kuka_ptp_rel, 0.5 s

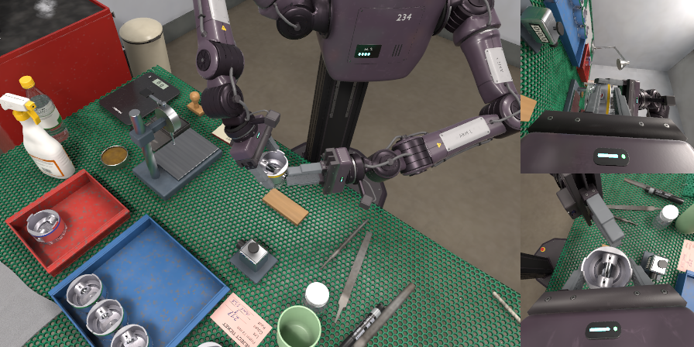R joints -3 133 -15 118 -15 43 -102, 444 -307 171, 20 50 -84, 93 -37 -1, 73. L joints 62 14 -82 88 -5 12 -27, 477 -268 186, 9 -100 0, 0 0 100, 23. Torso joints 598. Camera 983 -379 852, -61 5 -79, 6 100 1

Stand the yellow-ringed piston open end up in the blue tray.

R: GRIP(55.0)
L: PTP_REL {A1 -0.18, A2 -1.05, A3 -0.14, A4 0.16, A5 0.16, A6 -1.20, A7 -0.20}
